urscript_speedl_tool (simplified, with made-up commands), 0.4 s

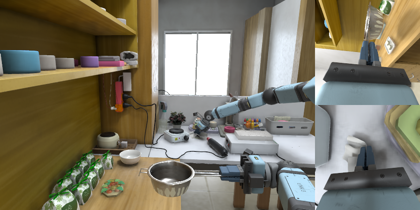R 287 517 1530, -41 84 35, 65 0 76, 2. L 193 320 588, -100 3 9, 3 100 0, 4. Camera 535, 0 20 98, 100 0 0

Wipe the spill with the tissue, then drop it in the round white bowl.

right: speedl(in_tool([-0.061, 0.036, -0.039, 0.00, 0.00, 0.00]), a=5)
right: rq_move(255)
left: speedl(in_tool([-0.004, 0.000, 0.001, 0.00, 0.00, 0.00]), a=5)
left: rq_move(255)
